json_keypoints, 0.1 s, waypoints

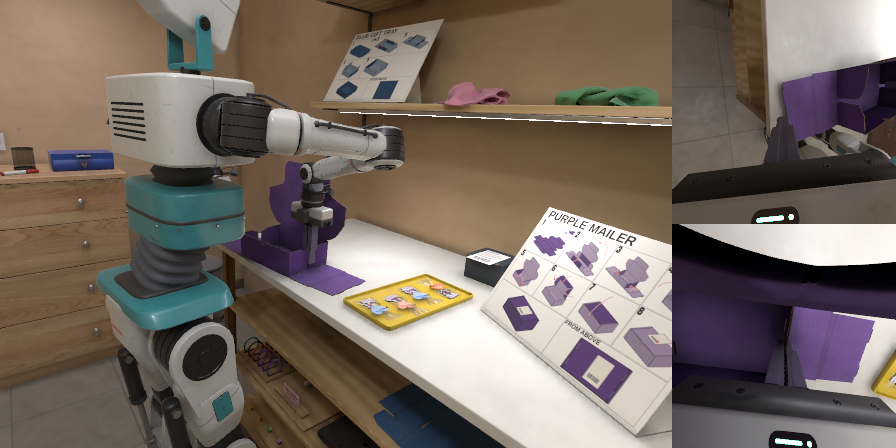R 400 -36 39, 0 3 -100, 1 -100 -3, 2. L 387 386 51, 1 -47 -88, 2 -88 47, 0. Base. Camera -373 -859 459, 71 66 -26, 69 -72 5
{"right": {"points": [400.3, -38.8, 158.5, 399.9, -24.6, 38.8, 400.2, -47.0, 38.2]}, "left": {"points": [386.7, 442.0, 157.2, 387.5, 376.8, 56.0, 387.2, 394.4, 46.6]}, "base": [0.0, 0.0, 0.000]}

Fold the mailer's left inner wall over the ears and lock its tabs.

{"right": {"points": [401.1, -49.2, 155.0, 400.6, -28.8, 36.3, 400.9, -48.7, 34.6]}, "left": {"points": [384.7, 431.1, 128.5, 385.5, 366.0, 27.1, 385.2, 383.7, 17.8]}, "base": [0.0, 0.0, 0.001]}
